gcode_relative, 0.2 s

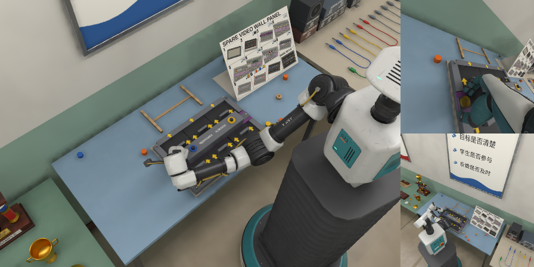R 481 -393 54, -1 0 -100, -42 -91 0, 44, tips 14 17 124, 24 76 125, 6 76 125, -10 40 62, -22 40 57. Base. Camera 711 329 1367, -24 -51 -82, -90 44 -1

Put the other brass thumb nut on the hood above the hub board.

G91 G1 X-0.1 Y-0.2 Z2.6 A0.0 B0.0 C0.0 S42.1
M100 (middle) 0.3 -1.4 0.2
M100 (ring) 0.0 -0.2 1.6
M100 (little) 0.3 0.3 1.0
